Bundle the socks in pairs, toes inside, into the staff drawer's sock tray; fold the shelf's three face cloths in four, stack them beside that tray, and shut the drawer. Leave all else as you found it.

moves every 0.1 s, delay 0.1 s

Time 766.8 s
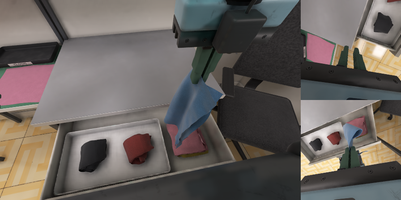C555 R523547288503600501600497506003e596512296 L416559286504593536524534409015e361534216 E490555

R495510497501501496500
R496508498500501497500
hold
R500501500
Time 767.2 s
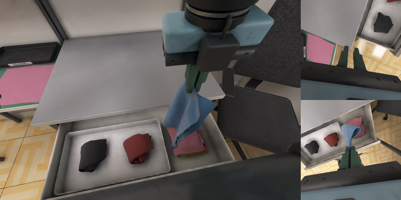C555 R521552287510599502599490505003e591512298 L416559286504593536524534409015e361534216 E490555

hold
R500500500
hold
hold
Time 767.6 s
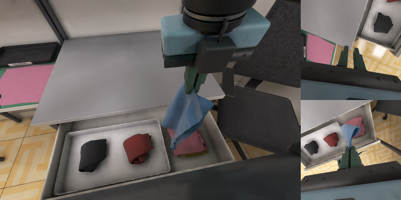C555 R521552287510599502599490504003e591512298 L416559286504593536523534409015e361534216 E490555

hold
hold
hold
hold
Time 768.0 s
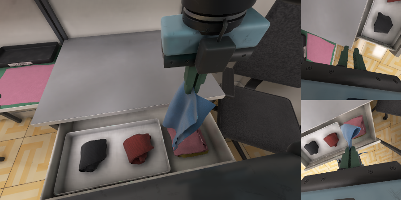C555 R521552287510599502599490504003e591512298 L416559286504593536524534409015e361534216 E490555

hold
hold
hold
hold
hold
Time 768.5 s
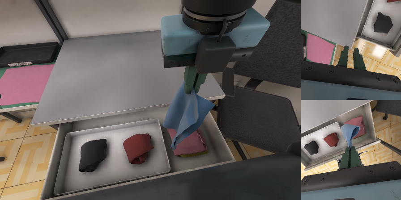C555 R521552287510599502599490504003e591512298 L416559286504593536524534409015e361534216 E490555

R501502500
R501505500
R502508500500499500500
R503510500500498501500
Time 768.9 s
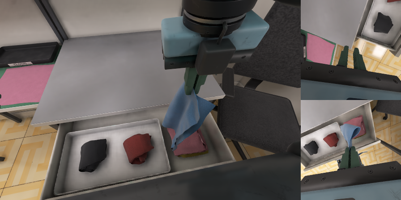C555 R522553287510599502599490504003e591513298 L416559286504593536524534409015e361534216 E490555

R505511500500498501500
R506511500500498501500
R507510501500498501500
R507510501500498501500
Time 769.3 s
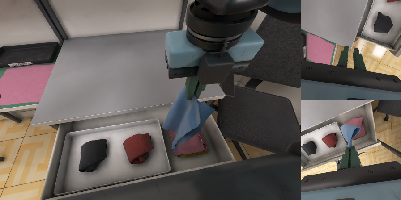C555 R523557287509600502599491507003e594516298 L416559286504593536524534409015e361534216 E490555

R508509501500498502500
R509509501499498502500e516505495
R510508501499498502500e515506495
R510508501e513507496
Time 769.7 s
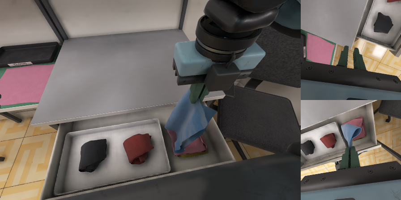C555 R527561287506600502599494510003e600519297 L416559286504593536524534409015e361534216 E490555

R510507501500498501500
R511507502500498501500
R511507502500499502500
R510507501499499502500
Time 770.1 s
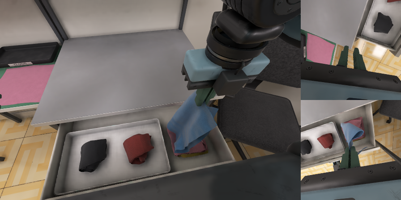C555 R531565288504600501599496513003e605523295 L416560286504593536524534409015e361534216 E490555

R510508501500498501500
R509508502
R509509502500499500500
R509509501
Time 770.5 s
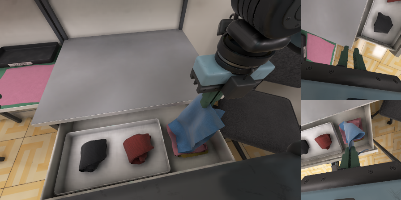C555 R536568289502600501599498515003e611526293 L416560286504593536524534409015e360534216 E490555

R509510501500499501500
R508510501
R507509502500499501500
R506508502500499500500
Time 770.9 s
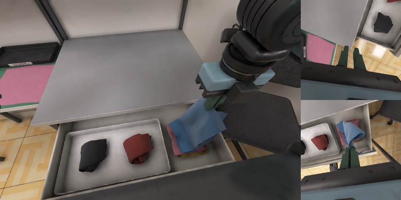C555 R539572289501600501599499516003e616529290 L416559286504593536524534409015e360534216 E490555

R505507501500499500500
R504505500500499500500
R502503500
hold
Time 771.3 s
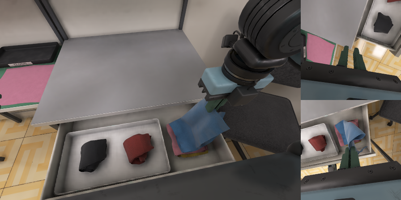C555 R542575290500600501598499518003e618531289 L416560286504593536524534409015e361534216 E490555

hold
hold
hold
hold
